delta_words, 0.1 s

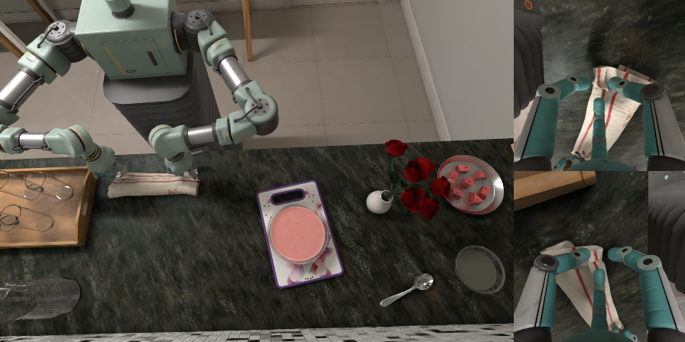R -547 950 370, 0 100 0, 69 0 73, 29, tips 0 -23 147, 19 11 147, -20 11 146. L -284 951 366, 0 100 0, 73 0 -69, 30, tips 0 23 147, 20 -11 146, -20 -12 147. Base. Camera 1899, -4 93 36, 100 4 0

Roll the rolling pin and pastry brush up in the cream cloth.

R left 6 up 41 away 15 cw 4 open 39t500478500i520511500m481511500 L right 6 up 41 away 18 ccw 4 open 39t500522500i519489500m481489500 B500500500
